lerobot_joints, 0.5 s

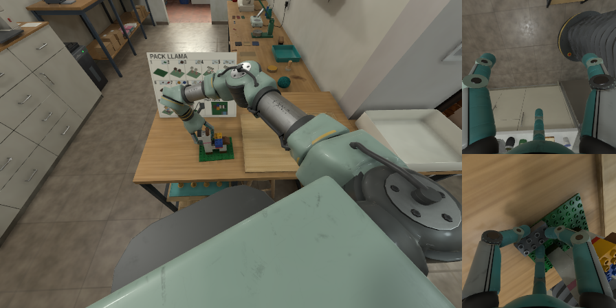R joints 86 8 -114 60 -121 106 9, 562 -141 874, -13 -35 -93, -97 -14 19, 31, tips 0 -25 146, 16 11 145, -21 15 146. L joints 16 110 1 121 -103 117 -99, 291 449 1166, 0 0 -100, 0 -100 0, 142, tips 0 82 147, 71 -41 147, -71 -41 147. Torso joints 415. Base. Head -27 56. Camera 88 -29 1437, 50 -25 -83, -45 -89 0
{"right_j1.pos": 85.9, "right_j2.pos": 8.2, "right_j3.pos": -114.0, "right_j4.pos": 59.9, "right_j5.pos": -121.0, "right_j6.pos": 105.7, "right_j7.pos": 8.8, "right_grip.pos": 22, "right_thumb_x.pos": 0.0, "right_thumb_y.pos": -25.1, "right_thumb_z.pos": 145.7, "right_index_x.pos": 16.1, "right_index_y.pos": 10.8, "right_index_z.pos": 144.5, "right_middle_x.pos": -21.4, "right_middle_y.pos": 14.8, "right_middle_z.pos": 145.8, "left_j1.pos": 16.3, "left_j2.pos": 109.9, "left_j3.pos": 1.1, "left_j4.pos": 121.1, "left_j5.pos": -103.1, "left_j6.pos": 116.5, "left_j7.pos": -99.4, "left_grip.pos": 100, "left_thumb_x.pos": 0.0, "left_thumb_y.pos": 82.0, "left_thumb_z.pos": 146.6, "left_index_x.pos": 71.1, "left_index_y.pos": -41.0, "left_index_z.pos": 146.5, "left_middle_x.pos": -71.1, "left_middle_y.pos": -41.0, "left_middle_z.pos": 146.5, "t1.pos": 414.6, "forward.pos": 0.0, "left.pos": 0.0, "turn_left.pos": 0.0, "pan.pos": -26.8, "tilt.pos": 56.0}

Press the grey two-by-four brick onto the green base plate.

{"right_j1.pos": 88.2, "right_j2.pos": 7.8, "right_j3.pos": -114.0, "right_j4.pos": 60.6, "right_j5.pos": -120.0, "right_j6.pos": 107.6, "right_j7.pos": 8.0, "right_grip.pos": 32, "right_thumb_x.pos": 0.0, "right_thumb_y.pos": -31.1, "right_thumb_z.pos": 146.2, "right_index_x.pos": 26.4, "right_index_y.pos": 15.8, "right_index_z.pos": 146.6, "right_middle_x.pos": -27.0, "right_middle_y.pos": 16.0, "right_middle_z.pos": 146.2, "left_j1.pos": 16.7, "left_j2.pos": 109.9, "left_j3.pos": 0.9, "left_j4.pos": 121.2, "left_j5.pos": -103.2, "left_j6.pos": 116.6, "left_j7.pos": -99.4, "left_grip.pos": 100, "left_thumb_x.pos": 0.0, "left_thumb_y.pos": 82.0, "left_thumb_z.pos": 146.6, "left_index_x.pos": 71.1, "left_index_y.pos": -41.0, "left_index_z.pos": 146.5, "left_middle_x.pos": -71.1, "left_middle_y.pos": -41.0, "left_middle_z.pos": 146.5, "t1.pos": 414.6, "forward.pos": 0.0, "left.pos": -0.1, "turn_left.pos": 0.0, "pan.pos": -26.8, "tilt.pos": 56.0}
